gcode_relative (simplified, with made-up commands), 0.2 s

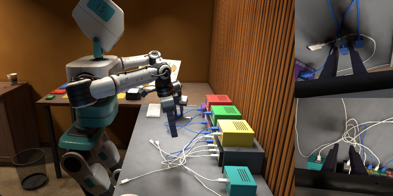R 467 -339 188, 21 2 -98, -8 100 0, 30. L 506 246 16, 12 48 -87, -97 25 0, 30. Base. Camera 453 -1187 634, -10 94 -33, 99 10 -2

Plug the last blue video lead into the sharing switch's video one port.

T2 G91 G1 X-0.6 Y-0.2 Z-0.4 A0.0 B0.0 C0.0 S0.0
